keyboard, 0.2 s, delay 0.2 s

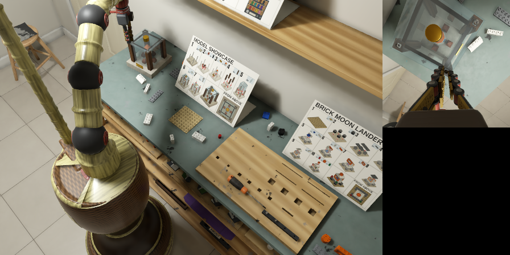R -352 1111 1402, 0 100 0, -5 0 -100, 7. Base. Camera 1298, -1 81 59, 100 1 0

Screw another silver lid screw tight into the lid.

> d1 w3 e25 x7
